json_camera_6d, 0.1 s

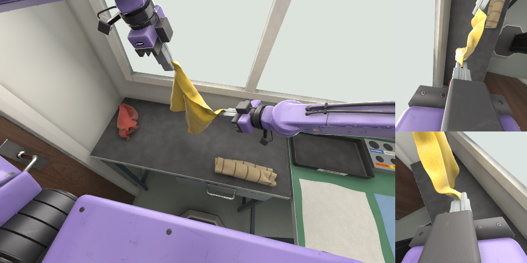R 90 -59 562, -63 -14 76, 58 -74 35, 5. L -79 -181 442, 26 38 89, -21 92 -33, 2. Base. Head 12 58. Camera 1477, 0 -53 -85
{"right": {"position": [0.090, -0.059, 0.562], "rotation": [-0.516, -0.660, -0.546, 0.578, -0.739, 0.347], "gripper": 0.005}, "left": {"position": [-0.079, -0.181, 0.442], "rotation": [0.942, 0.103, -0.319, -0.213, 0.918, -0.334], "gripper": 0.002}, "base": [0.000, 0.000, 0.000], "head": [0.211, 1.013]}

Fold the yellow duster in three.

{"right": {"position": [0.092, -0.077, 0.548], "rotation": [-0.631, -0.598, -0.494, 0.497, -0.801, 0.333], "gripper": 0.000}, "left": {"position": [-0.100, -0.186, 0.459], "rotation": [0.953, 0.125, -0.277, -0.214, 0.923, -0.319], "gripper": 0.000}, "base": [0.000, 0.000, 0.000], "head": [0.210, 1.013]}
